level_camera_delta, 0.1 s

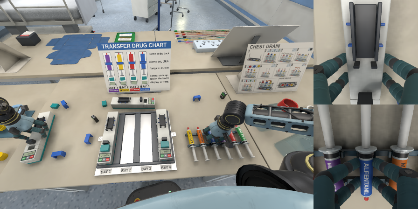R 277 583 242, 0 100 0, -100 0 -6, 14, tips 19 -14 129, 19 16 130, -19 16 130, -19 -14 130. L -592 570 256, 0 100 0, 97 0 24, 49, tips 19 32 131, 19 -33 131, -19 -33 131, -19 32 131. Base. Camera 611, 0 79 61, 100 0 0

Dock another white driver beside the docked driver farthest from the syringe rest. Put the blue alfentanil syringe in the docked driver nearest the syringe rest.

R498481500500500500486t500524487i500461474m500461474r500537475 L500479500500500500485t500479494i500534488m500534488r500467489 B500500500
